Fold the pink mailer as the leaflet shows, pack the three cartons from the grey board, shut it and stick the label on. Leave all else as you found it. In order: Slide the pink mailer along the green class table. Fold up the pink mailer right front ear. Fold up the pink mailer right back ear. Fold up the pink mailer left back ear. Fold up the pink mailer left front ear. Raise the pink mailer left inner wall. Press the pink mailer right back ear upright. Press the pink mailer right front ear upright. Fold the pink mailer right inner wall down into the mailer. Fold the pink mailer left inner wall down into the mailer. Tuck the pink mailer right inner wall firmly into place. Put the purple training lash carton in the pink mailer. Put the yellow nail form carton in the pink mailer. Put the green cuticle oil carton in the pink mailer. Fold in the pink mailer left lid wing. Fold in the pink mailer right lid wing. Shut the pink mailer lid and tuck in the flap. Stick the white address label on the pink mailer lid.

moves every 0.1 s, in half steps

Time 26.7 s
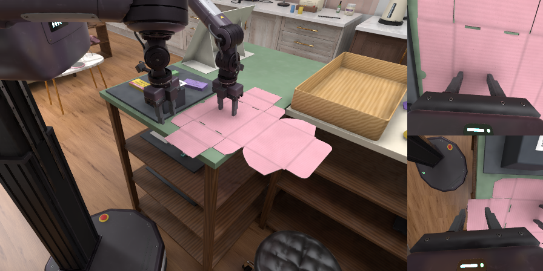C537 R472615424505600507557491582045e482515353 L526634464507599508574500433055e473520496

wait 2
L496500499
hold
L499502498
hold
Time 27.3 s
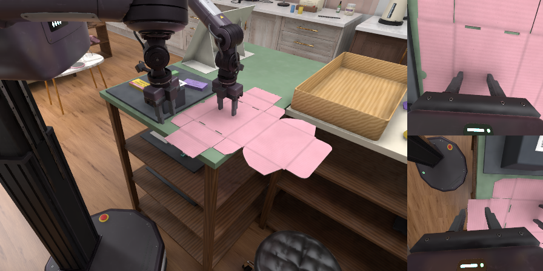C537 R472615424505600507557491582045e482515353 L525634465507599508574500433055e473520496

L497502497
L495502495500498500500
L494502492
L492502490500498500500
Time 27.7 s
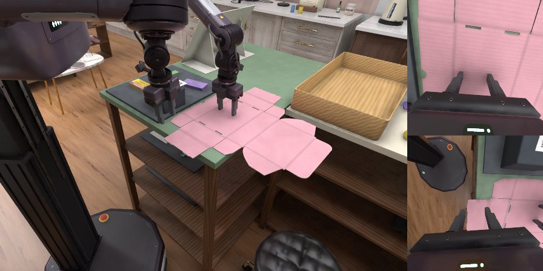C537 R472615424505600507557491582045e482515353 L525634464507599508575500434055e473520496

L489502487500498500500
L488502483500496500500
L488502483500496500500
L488504483500496500500
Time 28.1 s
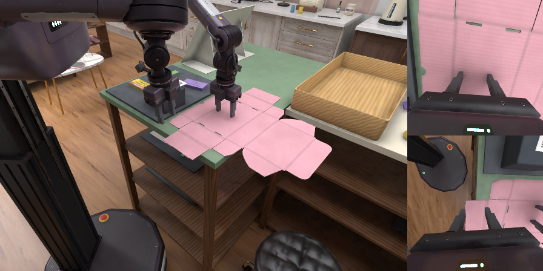C537 R472615424505600507557491582045e482515353 L523634461507599509577500436055e474520496

L488504481500496500500
L487504478500496502500
L484504480500496502500
L484506480500496500500
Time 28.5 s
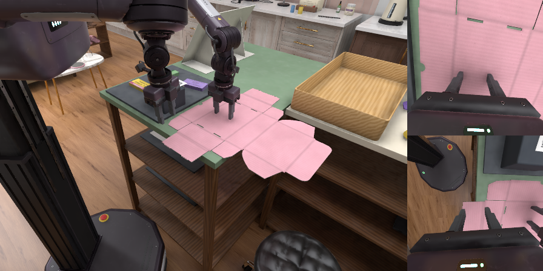C537 R472615424505600507557491582045e482515353 L521634458507599509579500439055e474521495

L486504480500496500500
L486504480500494500500
L486504480
L484502480498496501500
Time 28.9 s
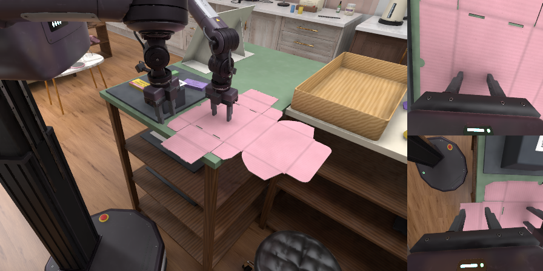C537 R472615424505600507557491582045e482515353 L519634454507599509581500441055e475522494

L486502480498494501500
L486504480500494500500
L490504483
L488504483500498500500
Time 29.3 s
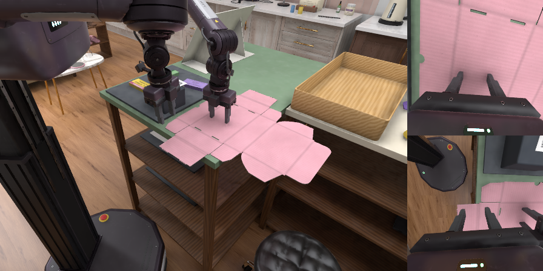C537 R472615424505600507557491582045e482515353 L517634451506599510583500444055e475522493

L491502485500496500500
L491502487
hold
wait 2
R499498496 L499502494 B500500501
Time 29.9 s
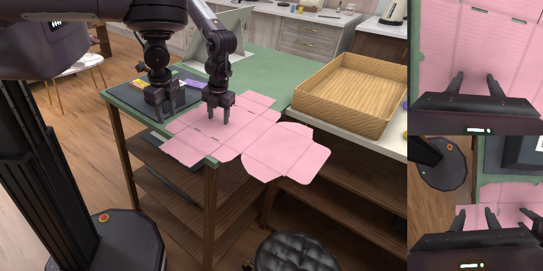C537 R472615424505600507557491582045e482515353 L516634449506599510584500445055e476523492

R504498491500502500500 L506502485 B498501505
R509500482500504500500 L512502474498504500500 B496503509
R512500474500506500500 L518502467500506500500 B495504513
R515498471500506500500 L522502460500508500500 B494504516
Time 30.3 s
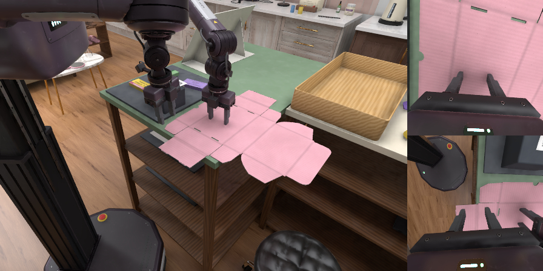C537 R472615423505600507557491582045e482515353 L516634449506599509584500445055e474523491

R520498468500508500500 L525502457500508500500 B493505518
R521500466500508500500 L525502455500508500500 B492505519
R518500469500506500500 L525502459500506500500 B493504518
R512498474500506498500 L519502465500506500500 B494504515
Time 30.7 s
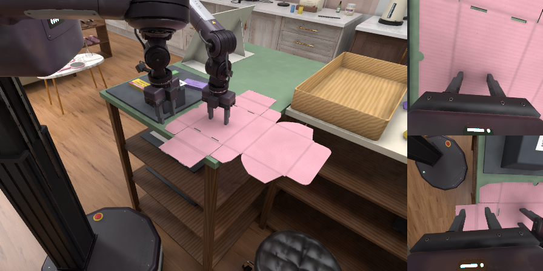C537 R472615424505600507557492582045e482515354 L516634449506599509584500445055e470525489

R509498480 L512502474 B496503511
R505500487500502500500 L508502485 B497502507
hold
hold
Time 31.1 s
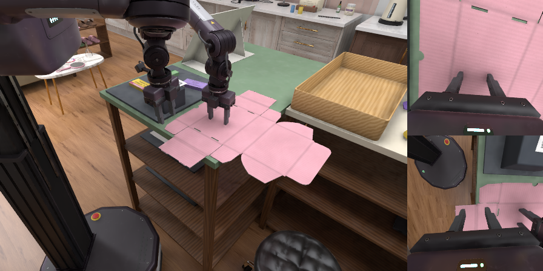C537 R472615424506600507557491582045e482514354 L516634449506599509584500446055e468525488

hold
R499522512 L499500498500500500500
R502544527500502500500 L499502498
R500552533498502501500
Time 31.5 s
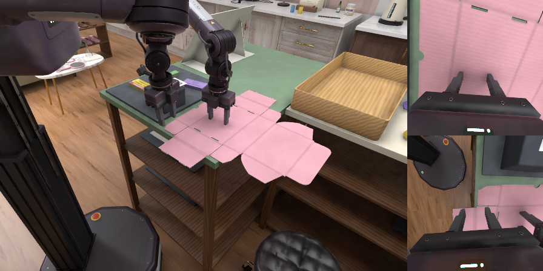C537 R472620427505600507557491581045e482518358 L516634448506599509584500446055e468525488

R501552531498502501500 L498504500
R501550531
R501548529500502500500
R502534519
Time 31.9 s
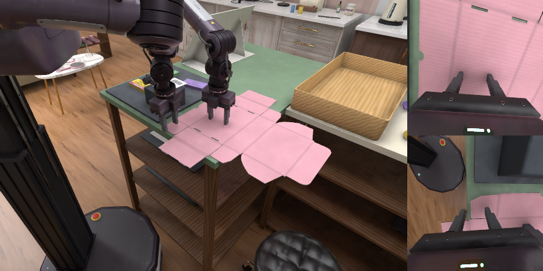C537 R473632434504600505559493581045e478526367 L516634448506599509584500446055e469526488

R502518507
R507508504
R508500508
R506492508499502496500
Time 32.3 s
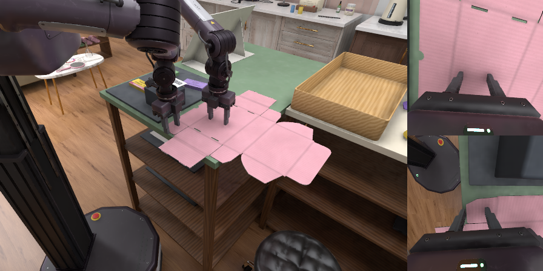C537 R474634436504600505559494581046e477527369 L516634448506599509584500446055e469526488

R503486505498502489500
R502476509496508472500
R503468511496516456500e485504537
R504462516515524454500
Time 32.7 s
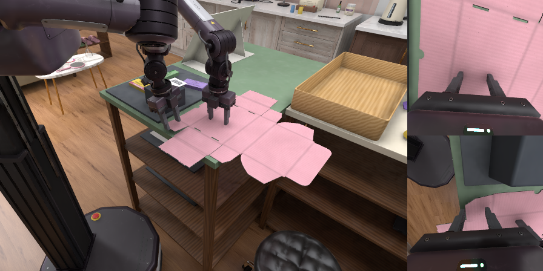C537 R475630437523597501562484577045e475527375 L516634448506599509584500446055e469526488

R506458516535528457500
R512458519540516456500e504512483
R516466529531500458460e497530487
R519496531516496469460e489544495
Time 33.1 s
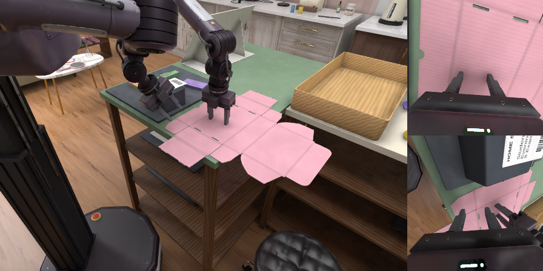C537 R477622443553582520559447561045e476530372 L516634448506599509584500446055e469526488

R521526524503498480460e488546499
R509528506498498491500e489536493
R494518490e498522485
R488514483500500500467e500518482
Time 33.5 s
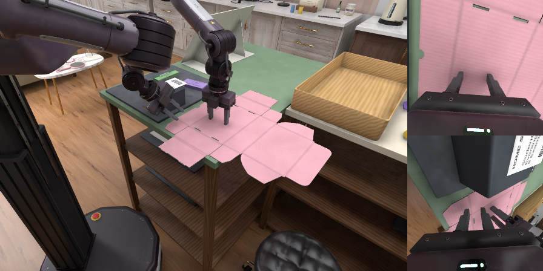C537 R480626445560577522553441561018e473538371 L516634448506599508584500446055e469526488

R485512484e500516484
R490506491e500508490
hold
hold
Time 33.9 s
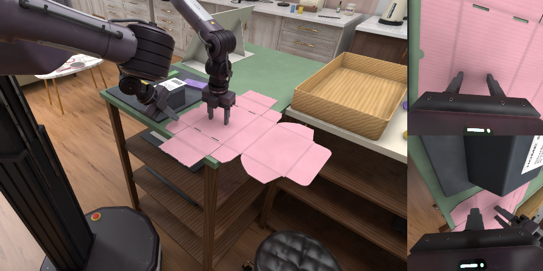C537 R478628443560577522553441561000e473541369 L516634448506599508584500446055e469525488

R499498498
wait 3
L496506499
L495506497
L493506494
L490506491
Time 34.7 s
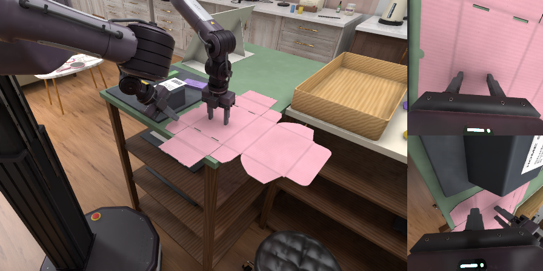C537 R478628443560577521554441561000e473541368 L516634448506599509584500446055e469525488

L486506488
R499498498 L485506486
L485506486
L483506484
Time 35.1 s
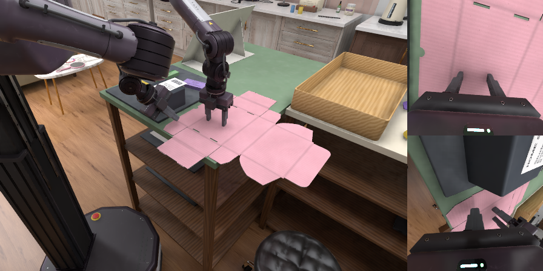C537 R478628443560577521553441561000e473541368 L514634446506599509584500446055e469526487

L483506484
L483508484
L483506484
L483506484
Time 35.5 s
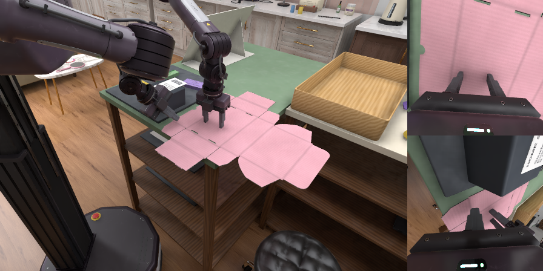C537 R478628443560577521553441561000e473541368 L511634443506599509584500446055e469526487

L481506483
L483508484
L485508486
L488508489
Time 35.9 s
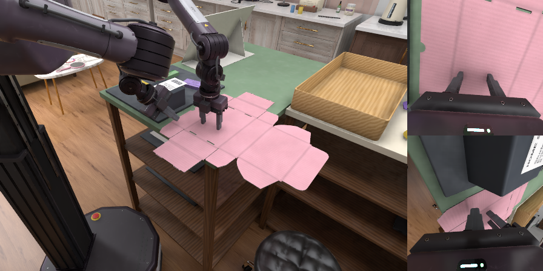C537 R478628443560577521553441561000e473541368 L509634440506599509584500446055e469527486

hold
L493506494
hold
hold
R487498478501494515515
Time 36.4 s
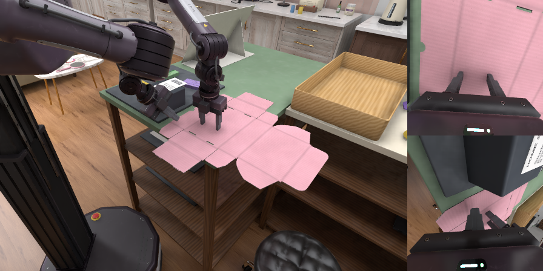C537 R478628443560577521553441561000e473541368 L508634440506599509584500446055e469527486

R475496461499488529530
R470494454498488533500
R468494453498488534540
R470496456498486534538
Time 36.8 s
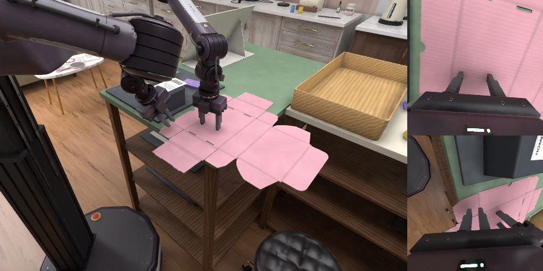C537 R472628434538589525560456567022e478535355 L508634440506599509584500446055e469527486

R473498460498488533500
R481508475499492520500
R494518490
R498524500
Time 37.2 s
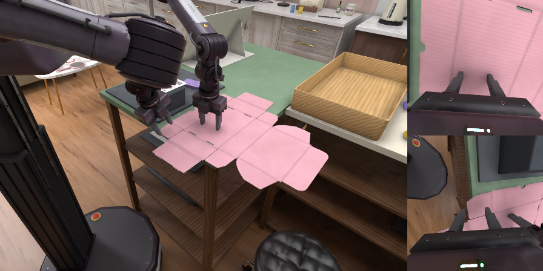C537 R468629429523594526562466571045e479534347 L508634440506599509584500446055e469527486

R500526500
R502522500
R504516501
R505508505e502498509
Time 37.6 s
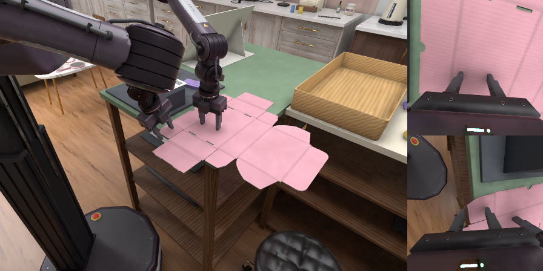C537 R469634429523594526562466571045e479536348 L508634440506599509584500446055e469527486

R506500510
R506492508
R503486503
R501476504499502494500
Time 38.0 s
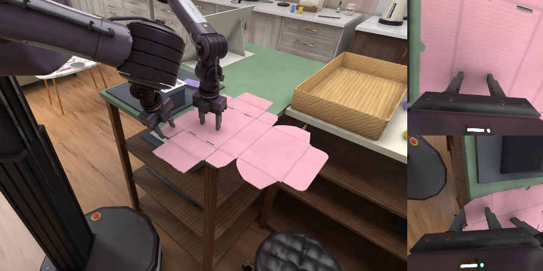C537 R470633431523594525562466571046e479535349 L508634440506599509584500446055e469527487

R503468511499506487500
R504464517498508481500
R506460524500510473500
R509458531501514463500
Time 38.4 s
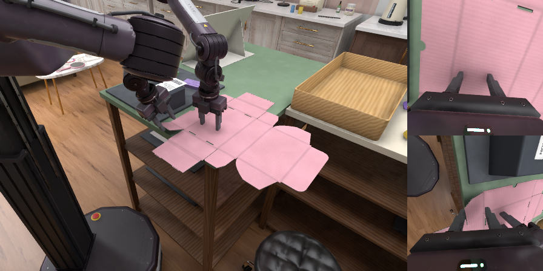C537 R471626434537590523560458568046e479535356 L508634440506599509584500446055e469527486

R514466534502516459460
R521494534506512467460
R521520522508506477460e485506535
R512524503505504489500
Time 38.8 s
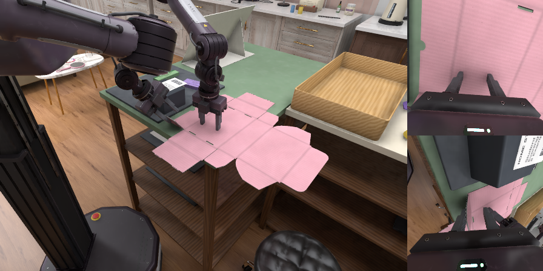C537 R475625441559578521554443562031e474538369 L508634440506599508584500446055e469527486

R496516491503502497469
R487512485
R491508487e499512485
R494504492e501508488
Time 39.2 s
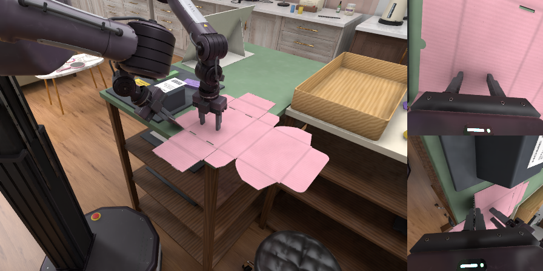C537 R474628439560577521554441560002e473541368 L508634440506599508584500446055e469527486

Re501500494
hold
hold
R498500493519500507500 L498492500
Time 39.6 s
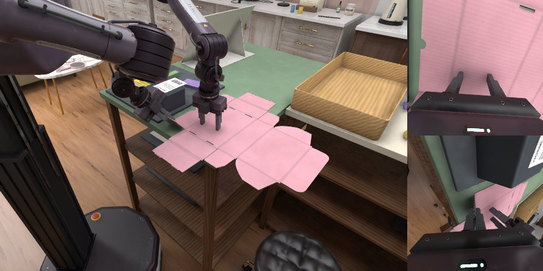C537 R474628439561576522554440560002e473541367 L508634440506599508584500446055e469527486

R500496490540504514500 L498476500
R501494488549506518500 L502472499
R501494488550508516500e525408492 L504480499
R500494490543508517500 L516488500500502500500
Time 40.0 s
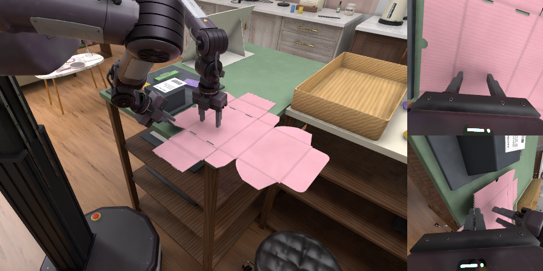C537 R475626437557570544561429535002e480525361 L508630439506599509584500446055e469525487

R500496492537508517500e507448506 L529492501500504500500
R498498493533508516500e506508458 L535496500500506500500
R497498489535508515500e502570398 L538498497500506500500
R500498484537510515500e490590388 L540498495500506498500
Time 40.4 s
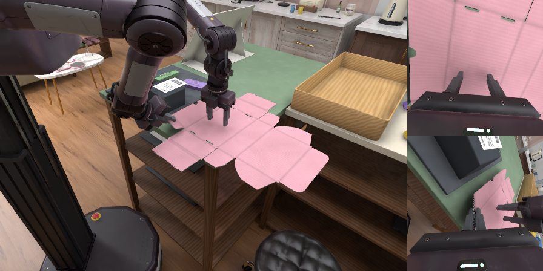C537 R475625436553562558569429512003e481526353 L516629440506600508582500443055e471524484

R503498480539512516500e479582402 L543498494500506498500
R502496482543516519500e471574419 L546498499500506500500
R502496482546518522500e464568427 L539498501500506500500
R502496482546520524500e458564428 L518498500
